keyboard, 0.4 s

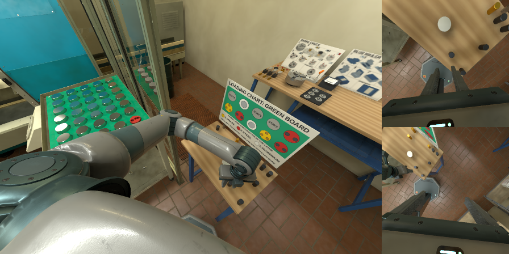R 442 279 23, 0 100 0, 91 0 -42, 128. L 175 650 192, 0 100 1, 100 0 -8, 38. Base. Head 25 50. Camera 763, 0 77 64, 100 0 0

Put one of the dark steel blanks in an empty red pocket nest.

L> d49 f16 s38 e2
